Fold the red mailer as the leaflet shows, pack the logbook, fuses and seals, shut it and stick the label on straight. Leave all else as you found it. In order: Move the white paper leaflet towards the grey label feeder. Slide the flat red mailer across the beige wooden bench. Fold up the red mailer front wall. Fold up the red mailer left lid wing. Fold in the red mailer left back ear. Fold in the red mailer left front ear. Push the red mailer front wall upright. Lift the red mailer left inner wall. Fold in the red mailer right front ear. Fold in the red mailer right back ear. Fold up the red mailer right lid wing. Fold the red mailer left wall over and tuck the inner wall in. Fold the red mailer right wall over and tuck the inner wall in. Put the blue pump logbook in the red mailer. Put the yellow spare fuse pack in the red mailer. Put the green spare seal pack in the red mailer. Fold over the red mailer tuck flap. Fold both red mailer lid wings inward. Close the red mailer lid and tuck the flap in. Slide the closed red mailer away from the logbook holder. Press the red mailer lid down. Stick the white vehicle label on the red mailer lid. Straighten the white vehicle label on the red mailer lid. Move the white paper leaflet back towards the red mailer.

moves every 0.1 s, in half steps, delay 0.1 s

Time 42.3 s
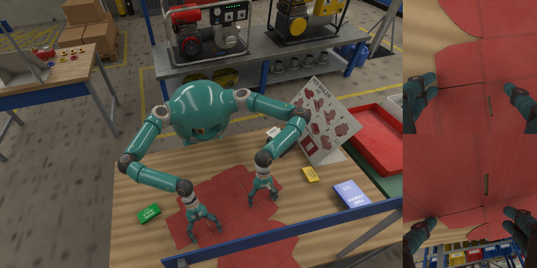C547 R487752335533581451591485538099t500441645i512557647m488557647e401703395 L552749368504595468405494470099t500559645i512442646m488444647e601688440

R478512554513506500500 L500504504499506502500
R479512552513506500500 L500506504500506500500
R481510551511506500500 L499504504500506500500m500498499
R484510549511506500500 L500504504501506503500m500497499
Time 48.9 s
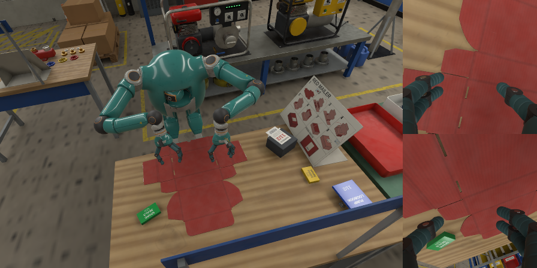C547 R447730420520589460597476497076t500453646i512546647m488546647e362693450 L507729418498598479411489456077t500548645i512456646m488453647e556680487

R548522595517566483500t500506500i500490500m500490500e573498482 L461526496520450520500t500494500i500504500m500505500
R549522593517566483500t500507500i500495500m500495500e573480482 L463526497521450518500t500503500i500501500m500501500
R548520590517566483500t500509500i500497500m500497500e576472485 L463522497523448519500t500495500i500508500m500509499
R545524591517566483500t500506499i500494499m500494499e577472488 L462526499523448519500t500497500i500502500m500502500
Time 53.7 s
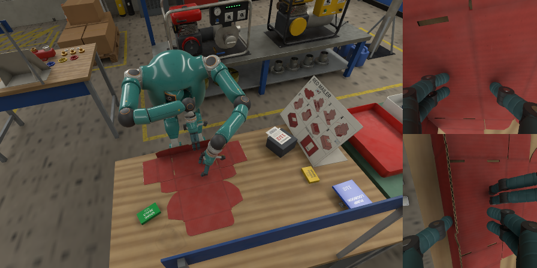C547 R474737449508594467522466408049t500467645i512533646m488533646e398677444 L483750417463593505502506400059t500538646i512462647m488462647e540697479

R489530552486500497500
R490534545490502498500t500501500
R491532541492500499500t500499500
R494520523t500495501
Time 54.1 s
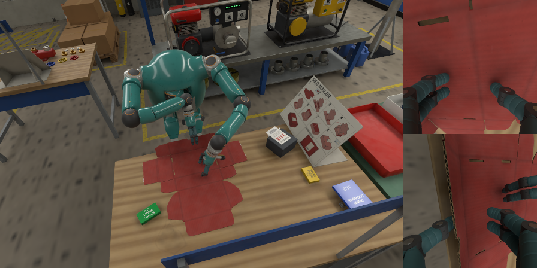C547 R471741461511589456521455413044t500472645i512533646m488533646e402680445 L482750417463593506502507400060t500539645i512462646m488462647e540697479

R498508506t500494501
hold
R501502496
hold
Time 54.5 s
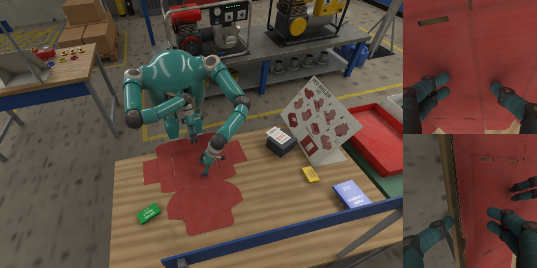C547 R471743465511588455521453414050t500467645i512533646m488533646e404682446 L482750417463593506502507400060t500539645i512462646m488462647e540697479

Lt500508502i500502502
R500504494
R501504492
R501504492
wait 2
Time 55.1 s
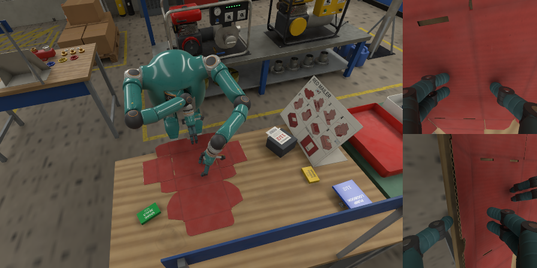C547 R471744464511589455521453414050t500466646i512533646m488533646e404682446 L483750417463593505502506400060t500539646i512462647m488462647e540697479

R498504499t500503500i500498500m500498500 L504500501501500498500
R497506501t500505500i500495500m500495500 L509462499496504499500
Rt500505500 L524442492485514501500t500504500i500500501
Rt500505500i500495500m500495500 L540442491471526502500t500496499i500499499
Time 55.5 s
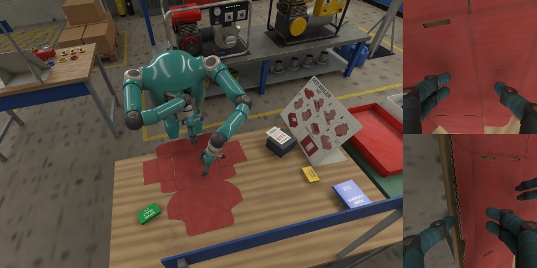C547 R470744464511589455521454414042t500470646i512530646m488530646e404683445 L485743416464593502498502400066t500546647i512464648m488462647e543694479

Rt500505500i500495500m500495500 L551460489463532501500t500494499i500498498
Rt500505500i500495500m500495500 L557470485461536501500t500495499
R500502500t500505500i500495500m500495500 L559472485460538500500
Rt500505500i500495500m500495500 L561472486460538500500t500498500
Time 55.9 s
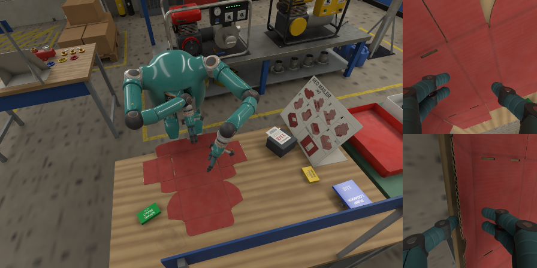C547 R470744464511589455521454414032t500476646i512525646m488525646e404683446 L495736413462592488476477406061t500541646i512462647m488462647e551692484

Rt500505500i500495500m500495500 L561474486460538500500
Rt500505500i500495500m500495500 L559474484460538500500
Rt500505500i500495500m500495500 L559474484460538500500
Rt500505500i500495500m500495500 L559472485460536500500
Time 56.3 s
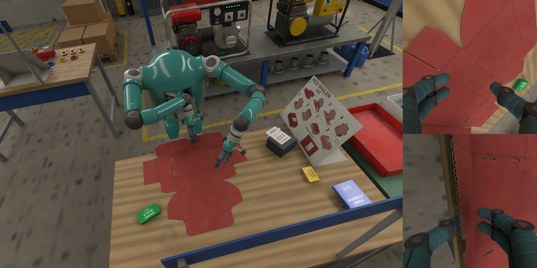C547 R470744465511589455521454414020t500482646i512519646m488519646e404683446 L508729409456585472452451427060t500539646i512462646m488462647e561691493

Rt500505500i500495500m500495500 L561472484457536501500
Rt500505500i500495500m500495500 L561474484457538501500
Rt500500499i500495500m500495500 L559476484460538500500
Rt500499500i500495500m500495500 L555476484462536499500
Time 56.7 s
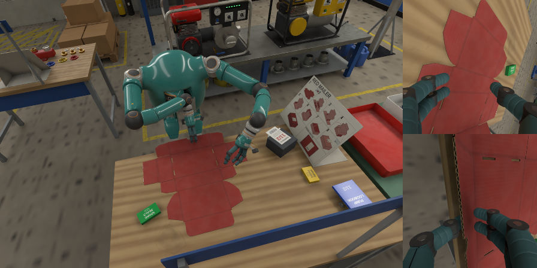C547 R470744465511589455521454414009t500487646i512513647m488513647e404683446 L521723406446574460437433461060t500539646i512462646m488462647e567693500

Ri500495500m500495500 L534486489475522499500
Ri500495500m500495500
Ri500495500m500495500 L500502500
Rt500504499i500498499m500498499
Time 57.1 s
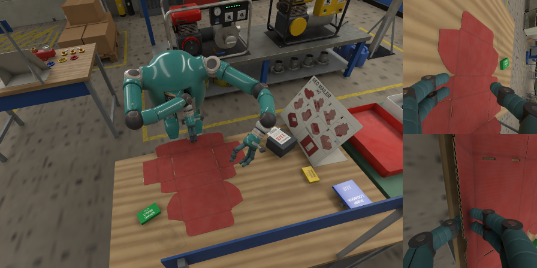C547 R470744465511589455521454414004t500485646i512506647m488507647e404683446 L527720404441568457433429480060t500539646i512462646m488462647e568695502

Rt500512495i500493496m500493496
Rt500502499i500499499m500499499
R499500502t500509496i500492497m500492497
R500500504t500517492i500486494m500485494 L498502499
Rt500522488i500482491m500482491
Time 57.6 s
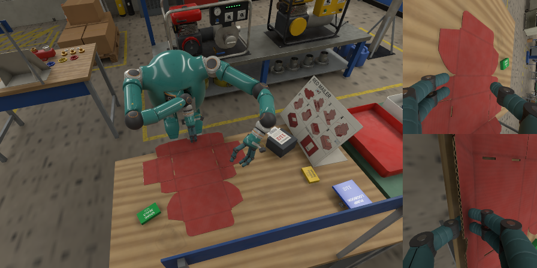C547 R470744465511589455521454414000t500488645i512505646m488505646e404683446 L527720404441568457433429480060t500539646i512462646m488462647e568695502

L500502500
Rt500522488i500484492
Rm500484492
R500494500
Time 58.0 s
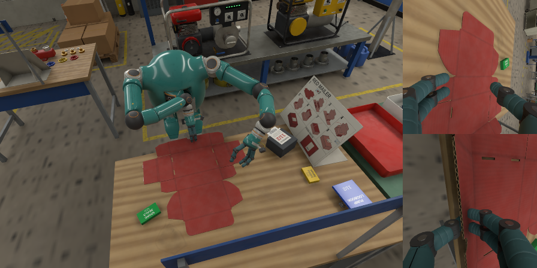C547 R470744465511589455521453414000t500489645i512503645m488503645e405683446 L527720404441568457433429480060t500539646i512462646m488462647e568695502

R501470498
R502444494e495452496 L501510498
R503428492e496420499 L502542490
R503420491e493420502 L503574480
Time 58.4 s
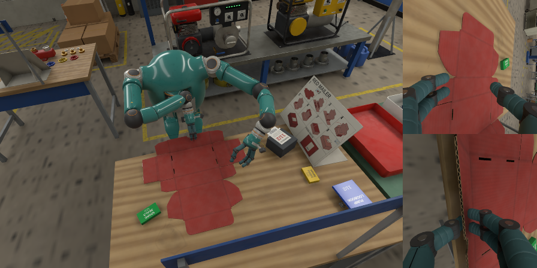C547 R470738464511589455521454414000t500489644i512503645m488504646e404678445 L527721404441568457433429480060t500539646i512462646m488462647e568695502

R507420488e493434506 L505586476
R506420485 L505582481
R506424485 L504568489500500500500
R506434485 L498552493
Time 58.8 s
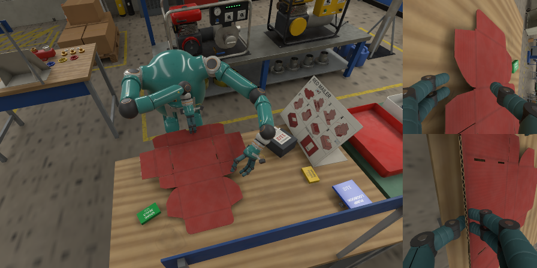C547 R472721461511588455521453414000t500490644i512504646m488504646e403663446 L528737399440568457433429480060t500539646i512462646m488462647e563702499

R505460491 L480524484
Rt500520490i500483491m500483491 L464508476
R500500500501500498500 L456498469
R498508499 L456498469
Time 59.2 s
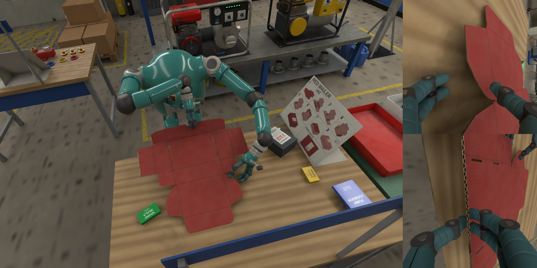C547 R473712459511589455521454414000t500490644i512504646m488504646e402658447 L524744396440568457433429480060t500539646i512462646m488462647e559705496

R499534504504500501500 L456500469
R498560510508500503500 L461500473
R498574512512500502500 L478500483
R498574512512500502500
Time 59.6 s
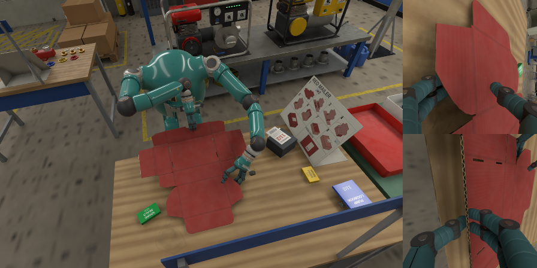C547 R472721461510590458521457412000t500490644i512504646m488504646e402665446 L514744389440568457433429480060t500539646i512462646m488462647e552704489

R498574512512500502500e501542496
R498570512510500502500
R497562509511500504500
R497552508515500506500
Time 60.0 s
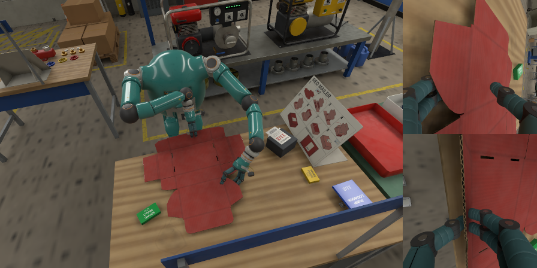C547 R472735464509593465522464409000t500489645i512504646m488503646e402672445 L514744389441568457433429480060t500539646i512461646m488462647e552704489

R498542506516500504500
R498534506516500504500 L500500500i500501501
R499518504
R498508499504500501500
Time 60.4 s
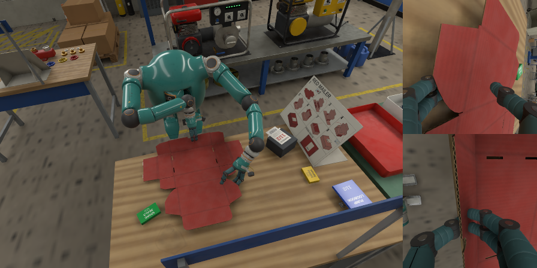C547 R471744466506597476523475406000t500488645i512503645m488503645e401679445 L514744389441568457433429480060t500539646i512461647m488462647e552704489

Li500502500
R498506499
hold
Rt500523487i500484492m500485492 Li500502499
L498498499
L499496497
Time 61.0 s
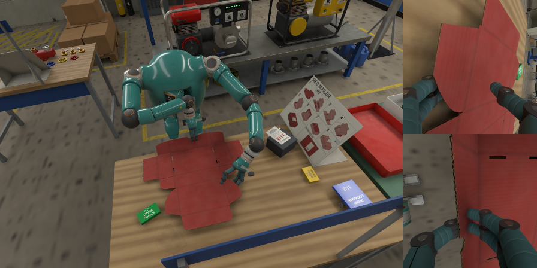C547 R471744466506597476523475406000t500488645i512503645m488503645e401679445 L514744389441568457433429480060t500539646i512462647m488462647e552704489

L501498498
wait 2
Rt500519491i500488494m500488494
Rt500511495i500493497m500493497
Rt500499500i500499500m500500501
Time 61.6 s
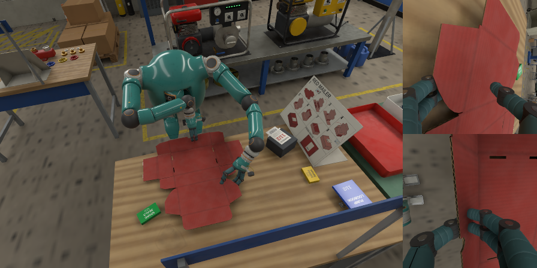C547 R471744466506597476523475406000t500488645i512503645m488503645e401679445 L514744389440568457433429480060t500539646i512462646m488462647e552704489

Rt500498500i500501500m500502500
Rt500498500i500503500m500503500
Rt500498499i500505500m500505500
Rt500493499i500507500m500507500 Li500501501
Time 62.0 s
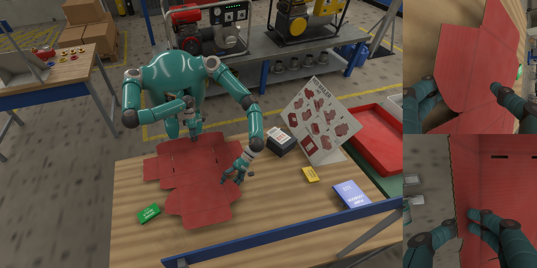C547 R471744466506597477523476406004t500484646i512504645m488505645e401680445 L514744389440568457433429480060t500539646i512462646m488462647e552704489

R501500498t500487499i500520501m500519501
Rt500482500i500525501m500524501
Rt500479501i500529501m500529501 Li500501500
Rt500477500i500530500m500530500
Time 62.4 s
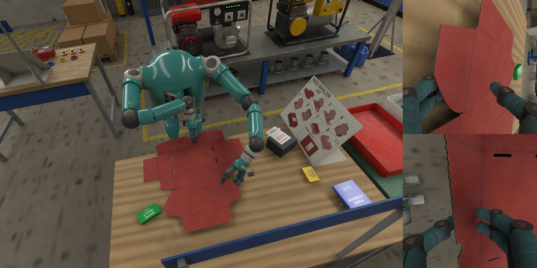C547 R471745466505597477523476406033t500471645i512522646m488521646e401680445 L514744389440568457433429480060t500539646i512462647m488462647e552704489

Rt500470500i500526500m500527500
Rt500469499i500528500m500528500
Rt500477500i500521501m500522501
Ri500513500 Li500500499
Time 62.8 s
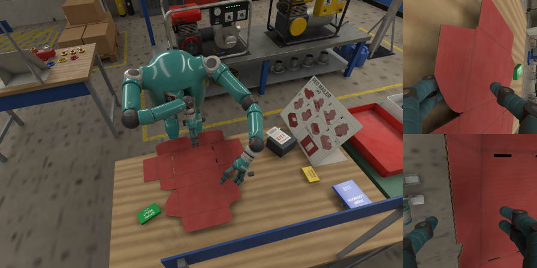C547 R471745466506597477523476406103t500437646i512557647m488556647e401680445 L514744389441568457433429480060t500539646i512463647m488462647e552704489

Ri500507500m500507500
R498496499501500498500t500503499i500498499m500499499
R487466489503506486500t500512499i500490499m500491499
R475430476507512475500i500490499m500490499
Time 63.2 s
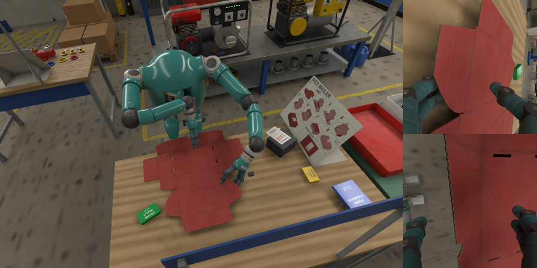C547 R471744466506597477523476406126t500426646i512570647m488570648e401680445 L514744389440568457433429480060t500539646i512462646m488462647e552704489

R468414471507514469500t500511499i500490499m500490499e401464497
R468416471507514470500t500508500i500488500m500489500
R476432474507512475500t500507500i500489500m500489500
R482456474506510477500t500506500i500494500m500495500
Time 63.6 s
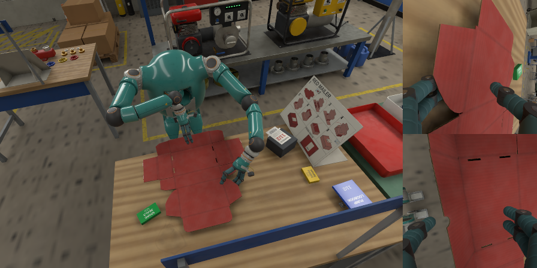C547 R466728460523595480508478403098t500441645i512555646m488556647e382673444 L514744389440568457433429480060t500539646i512462646m488462647e552704489

R490482464507510475500t500506500i500497500m500496500
R495500451507514469500t500500501i500498500 Li500500501
R496516437509518463500t500505501i500491500m500491500
R495530428511518459500t500503500i500499500m500498500
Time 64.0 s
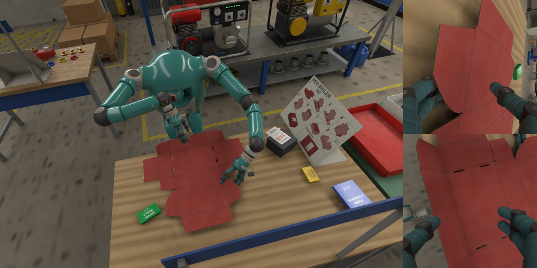C547 R464723450543589483493484401085t500446646i512548646m488549647e363679448 L514744389440568457433429480060t500539646i512461647m488462647e552704489

R499550440507514469500t500505499i500498500m500497500 Li500501500
R504570461503510480500t500502499i500504500m500503500e473554516
R510588480m500502500e495552509
R509596488i500502500
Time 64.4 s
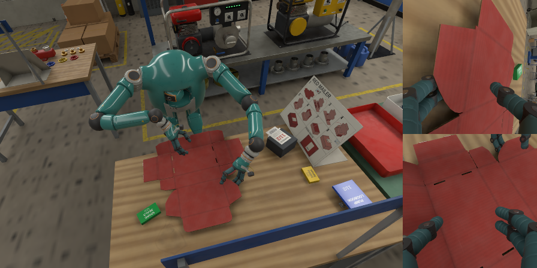C547 R464735439558579482481492402078t500451645i512547647m488547647e355691452 L514744389441568457433429480060t500539646i512461647m488462647e552704489

R507582494 Li500502500
R503564499
R502532501 Li500502499
Li500501499
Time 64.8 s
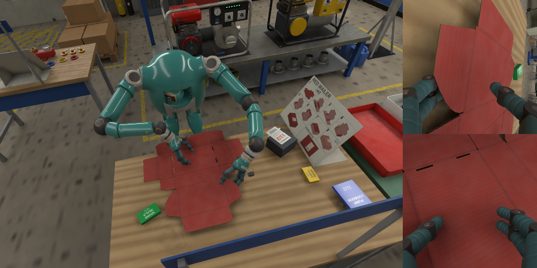C547 R466749438559579482481492402079t500451645i512548647m488547647e357698453 L514744389441568457433429480060t500539646i512462647m488462647e552704489

Rt500499500
hold
R498504499
R498508499
R498514499
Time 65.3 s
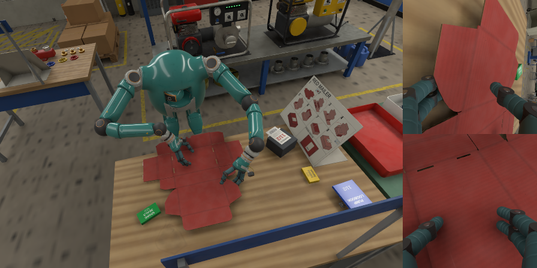C547 R466750439559579482481492402079t500451645i512548647m488548647e356699454 L514744389440568457433429480060t500539646i512462646m488462647e552704489

R498520499t500499501 Li500501500
R498524499
R498526499
R498528499
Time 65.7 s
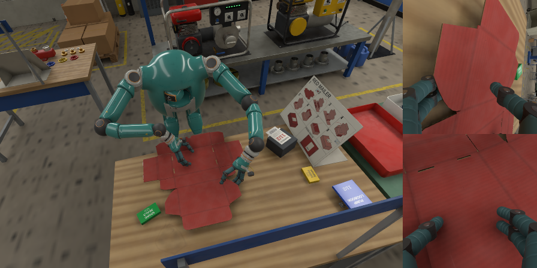C547 R466751439560578484481494402079t500452645i512548647m488548647e356700454 L514744389440568457433429480060t500539646i512462646m488462647e552704489

Rt500498501
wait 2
R498530499 L491478514482524491500
L482456532463546484500
Rt500498501 L486446544455554483500
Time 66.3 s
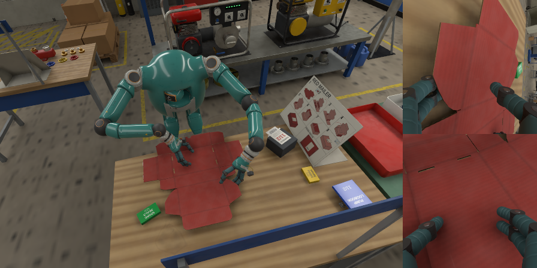C547 R466751438561578484481494402079t500451645i512548647m488548646e356700454 L513742390439567458430430488061t500539646i512461646m488461647e553704489

L491450548452552485500i500504501
L494452551450550486500m500502500
L496454558450550486500i500506500m500503499
Rt500497501 L497460565450548486500i500507500
